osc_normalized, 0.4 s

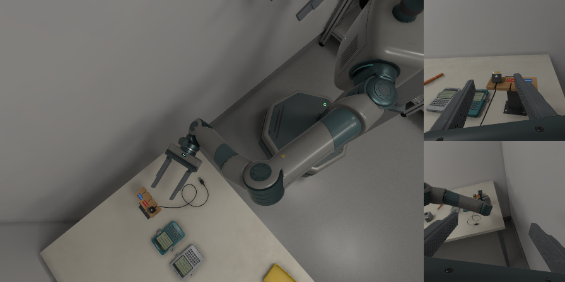R 396 69 496, 53 73 -44, 67 -67 -31, 128. L 644 668 166, 29 93 -22, 96 -29 0, 70. Camera 434 702 1121, 9 -26 -96, -96 -27 -2

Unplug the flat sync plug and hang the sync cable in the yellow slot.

[0.000, 0.000, 0.000, 0.000, 0.000, 0.000, -1.00, -0.020, -0.061, 0.043, -0.051, 0.013, -0.005, -0.09]
